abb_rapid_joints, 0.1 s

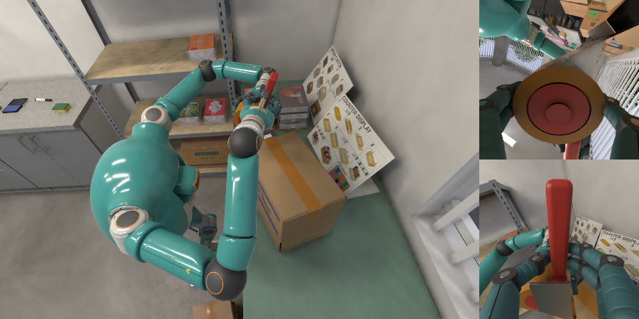R joints 99 57 -38 105 -80 47 -66, 457 48 558, 33 92 -23, 89 -38 -24, 16, tips 0 -17 145, 12 16 146, -12 15 146. L joints 95 72 -70 89 7 75 24, 412 89 461, -40 -92 -4, 88 -37 -29, 98, tips 0 59 146, 12 -55 147, -12 -57 147. Torso joints 475. Base. Camera 376 -539 1015, -2 63 -78, 99 -7 -9
T_ROB_R: MoveAbsJ [99.2,56.8,-37.9,104.6,-79.7,47.2,-65.8], vmax, fine, tool0;
T_ROB_R: g_MoveTo 15.9;
T_ROB_R: Set_thumb [0.0,-17.2,144.9];
T_ROB_R: Set_index [11.5,16.2,145.8];
T_ROB_R: Set_middle [-11.5,15.4,146.0];
T_ROB_L: MoveAbsJ [95.3,72.4,-69.5,89.0,6.8,75.1,23.8], vmax, fine, tool0;
T_ROB_L: g_MoveTo 97.9;
T_ROB_L: Set_thumb [0.0,58.9,146.0];
T_ROB_L: Set_index [11.5,-54.8,146.8];
T_ROB_L: Set_middle [-11.5,-57.4,146.5];
Set_torso [475.0];
Set_base [0.0,0.0,0.0];

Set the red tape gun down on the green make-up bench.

T_ROB_R: MoveAbsJ [98.9,56.3,-38.0,103.7,-79.3,47.2,-66.5], vmax, fine, tool0;
T_ROB_R: g_MoveTo 1.0;
T_ROB_R: Set_thumb [0.0,7.5,132.9];
T_ROB_R: Set_index [11.5,-5.8,135.9];
T_ROB_R: Set_middle [-11.5,-0.3,139.9];
T_ROB_L: MoveAbsJ [95.2,71.7,-69.8,87.8,6.8,75.7,23.9], vmax, fine, tool0;
T_ROB_L: g_MoveTo 82.9;
T_ROB_L: Set_thumb [0.0,30.1,145.6];
T_ROB_L: Set_index [11.5,-29.5,145.8];
T_ROB_L: Set_middle [-11.5,-31.0,145.8];
Set_base [5.8,0.5,-0.1];
